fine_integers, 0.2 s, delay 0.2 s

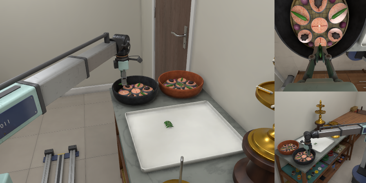R 775 -529 97, 0 0 -100, -100 0 0, 10. Base. Camera -326 -384 647, 86 -17 -48, -21 -98 -3
77528,-52855,9727,-22245,22181,-63,960,0,0,0

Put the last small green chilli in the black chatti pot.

77529,-52752,5826,-22252,22164,-62,774,-13,-1,0
